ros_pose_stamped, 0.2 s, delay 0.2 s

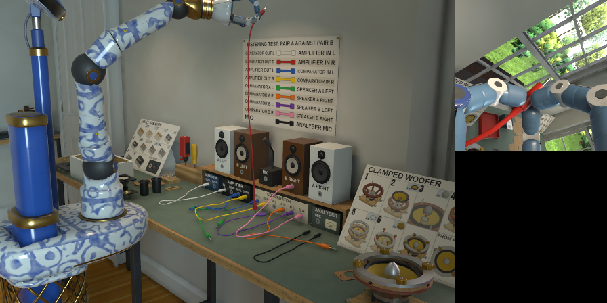R 450 -342 766, 84 -54 -8, -43 -75 49, 8, tips 0 -14 133, 8 4 131, -12 7 133. Base. Camera -594 -1432 642, 63 75 -20, 77 -64 0
pose: {position: {x: 0.4496, y: -0.3416, z: 0.7660}, orientation: {x: 0.735, y: -0.018, z: 0.580, w: 0.350}}
gripper: {position: 0.0083}
thumb: {thumb_x: 0.0000, thumb_y: -0.0137, thumb_z: 0.1330}
index: {index_x: 0.0083, index_y: 0.0041, index_z: 0.1311}
middle: {middle_x: -0.0118, middle_y: 0.0067, middle_z: 0.1331}
base: {forward: 0.0000, left: 0.0000, turn_left: 0.000}

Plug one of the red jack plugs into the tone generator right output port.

pose: {position: {x: 0.4496, y: -0.3416, z: 0.7661}, orientation: {x: 0.735, y: -0.018, z: 0.580, w: 0.350}}
gripper: {position: 0.0000}
thumb: {thumb_x: 0.0000, thumb_y: -0.0098, thumb_z: 0.1304}
index: {index_x: 0.0086, index_y: 0.0038, index_z: 0.1317}
middle: {middle_x: -0.0088, middle_y: 0.0030, middle_z: 0.1301}
base: {forward: 0.0000, left: -0.0001, turn_left: 0.000}
